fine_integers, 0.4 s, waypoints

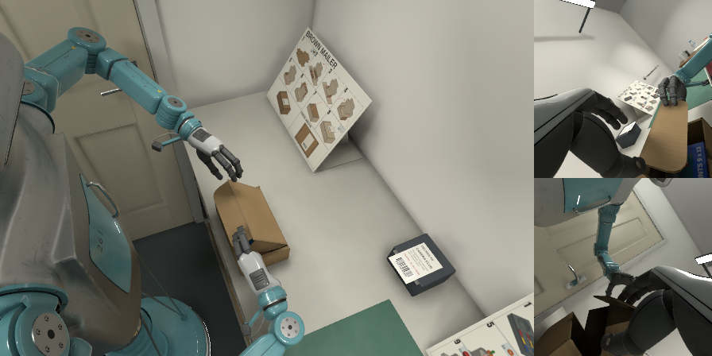R 401 -58 986, 15 87 -47, -23 49 84, 55, tips 14 14 124, 21 81 126, 4 88 126. L 416 113 1055, 28 -54 -79, -41 68 -61, 56, tips 15 -12 124, 21 -82 125, 4 -84 125. Base. Camera 281 -441 1781, 25 56 -79, 92 -38 2
40145,-5789,98614,-1818,24900,14565,5544,1412,1404,12424,2122,8117,12554,400,8780,12569,41567,11329,105460,-7494,27508,-9452,5570,1481,-1212,12395,2096,-8199,12510,421,-8363,12529,0,0,0

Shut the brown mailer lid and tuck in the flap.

40189,-5705,98542,-1825,24916,14545,5595,1529,1290,12420,2119,8064,12553,404,8729,12571,41133,7143,103930,-14853,26543,-3799,5583,1501,-1218,12395,2092,-8212,12484,419,-8318,12526,-10,3,1
